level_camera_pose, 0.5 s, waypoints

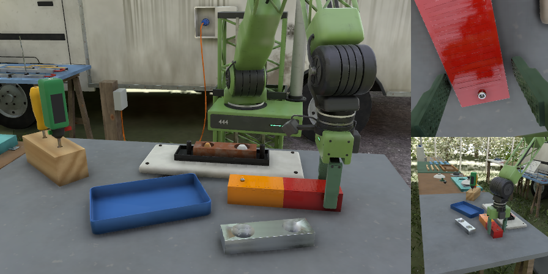R 236 358 630, 1 100 0, 15 0 99, 75. Base. Camera 383, 0 35 94, 100 1 0
R559590408501600500515500599075 B500500500

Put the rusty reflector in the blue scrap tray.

R552576414501600500515500599065
